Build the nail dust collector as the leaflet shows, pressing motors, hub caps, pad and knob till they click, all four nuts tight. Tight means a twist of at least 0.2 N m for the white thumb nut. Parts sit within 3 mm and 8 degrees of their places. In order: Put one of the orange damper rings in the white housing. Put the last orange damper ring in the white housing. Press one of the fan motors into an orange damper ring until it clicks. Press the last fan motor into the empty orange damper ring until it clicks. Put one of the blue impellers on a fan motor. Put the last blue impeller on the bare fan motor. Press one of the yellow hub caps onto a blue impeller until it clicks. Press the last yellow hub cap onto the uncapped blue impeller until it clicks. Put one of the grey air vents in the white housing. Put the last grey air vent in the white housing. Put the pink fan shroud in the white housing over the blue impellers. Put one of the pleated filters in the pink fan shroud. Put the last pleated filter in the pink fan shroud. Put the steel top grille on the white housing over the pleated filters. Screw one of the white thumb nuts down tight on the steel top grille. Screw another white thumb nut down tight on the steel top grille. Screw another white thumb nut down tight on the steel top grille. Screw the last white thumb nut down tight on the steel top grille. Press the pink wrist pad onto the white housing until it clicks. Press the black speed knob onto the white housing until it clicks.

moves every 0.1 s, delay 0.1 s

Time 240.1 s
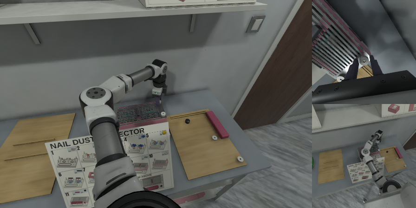C543 R501640404500600500505500600033e453571328

R500500500499442500500
R500500500500442501500
R500500500500442501500
R500499500500442500500
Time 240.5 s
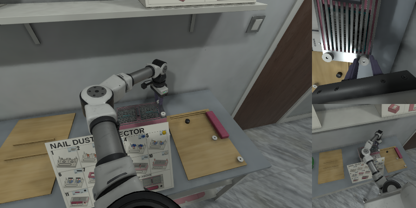C543 R501640403500600500430500571033e454569328

R499500500500442500500
R499500500500442501500
R500500500500442501500
R501500500500442500500
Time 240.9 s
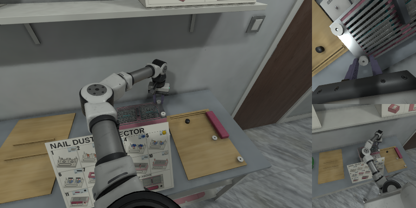C543 R501640404500600500400500506033e454568328

R500500500500442500500e499499499
R499500500500441500500
R500500500500441501500
R500500500500445501500
